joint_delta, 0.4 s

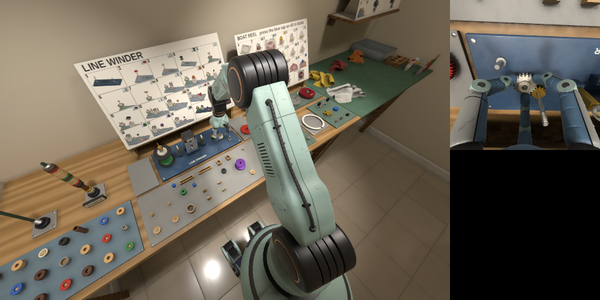R joints 11 40 85 3 47 -75, 540 -113 31, 0 0 -100, 46 89 0, 33, tips 0 -24 146, 21 11 147, -23 13 146. Torso joints 246. Base. Camera 37 171 669, 50 -32 -80, -53 -85 0

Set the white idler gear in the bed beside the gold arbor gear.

R500509501500490500485t500504498i492496497m506497498
